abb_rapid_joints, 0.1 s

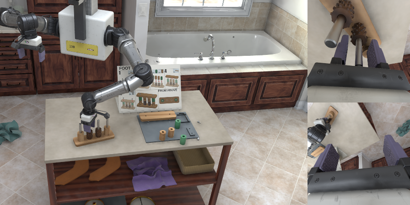R joints 115 12 -92 64 111 -103 53, 590 -49 509, 0 0 -100, 0 -100 0, 94. L joints 80 41 -104 97 79 -71 -35, 517 209 92, 0 0 -100, 100 -8 0, 41. Torso joints 383. Base. Camera 1970 786 1281, -83 -13 -54, -21 97 9
T_ROB_R: MoveAbsJ [114.8,12.2,-92.2,63.6,110.6,-103.3,53.3], vmax, fine, tool0;
T_ROB_R: g_MoveTo 94.0;
T_ROB_L: MoveAbsJ [79.8,40.8,-104.4,97.5,78.9,-70.6,-35.0], vmax, fine, tool0;
T_ROB_L: g_MoveTo 40.9;
Set_torso [383.4];
Set_base [0.0,0.0,0.0];

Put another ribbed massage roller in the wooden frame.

T_ROB_L: MoveAbsJ [83.0,42.5,-102.5,100.5,81.4,-74.3,-34.8], vmax, fine, tool0;
Set_base [0.1,-0.1,0.0];
